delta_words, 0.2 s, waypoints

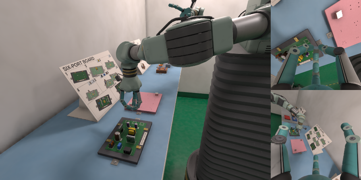R 251 -20 975, -78 7 -62, -62 6 78, 142, tips 0 -82 147, 71 41 147, -71 41 147. L -33 342 564, 0 100 0, 29 0 96, 15, tips 0 17 146, 13 -7 146, -13 -8 146. Base. Camera 420, -2 42 91, 100 6 0

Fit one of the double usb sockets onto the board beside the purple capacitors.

R right 0 tipaway 0t500500500 L left 20 down 1 near 18 ccw 14 close 14t500495498i494504497m505504497 B500501500
